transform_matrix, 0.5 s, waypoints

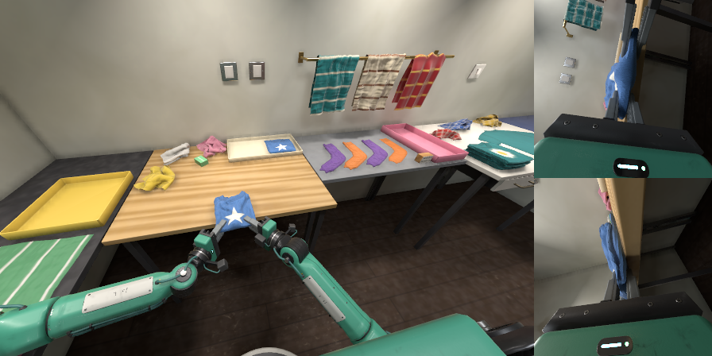R 570 -34 792, 78 62 -7, -9 -1 -100, 12. L 570 57 792, 85 -53 -7, -8 -1 -100, 14. Base. Head -12 38. Camera 138 -17 1341, 77 -16 -62, -21 -98 0
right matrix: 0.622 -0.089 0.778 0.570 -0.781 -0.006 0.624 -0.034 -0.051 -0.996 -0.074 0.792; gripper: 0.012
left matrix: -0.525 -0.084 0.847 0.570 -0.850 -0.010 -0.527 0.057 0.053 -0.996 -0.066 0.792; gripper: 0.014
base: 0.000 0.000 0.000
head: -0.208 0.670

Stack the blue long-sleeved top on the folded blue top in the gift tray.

right matrix: 0.498 -0.609 0.617 0.595 -0.793 -0.032 0.608 -0.033 -0.351 -0.792 -0.499 0.893; gripper: 0.008
left matrix: -0.412 -0.607 0.679 0.594 -0.841 -0.034 -0.540 0.058 0.351 -0.794 -0.497 0.895; gripper: 0.009
